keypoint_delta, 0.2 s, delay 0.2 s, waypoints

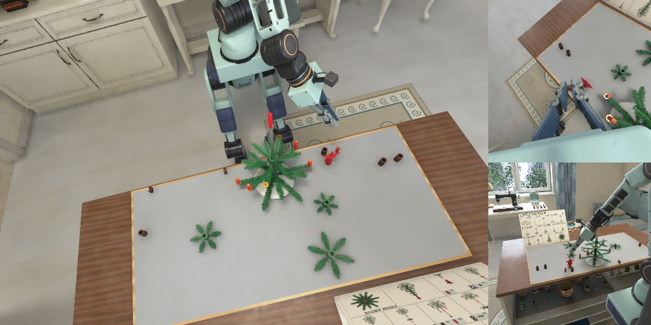R 178 655 440, 54 82 -17, -31 0 -95, 11. Camera 849, -12 90 43, 99 13 0

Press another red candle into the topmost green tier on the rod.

R405468486493500476496500498
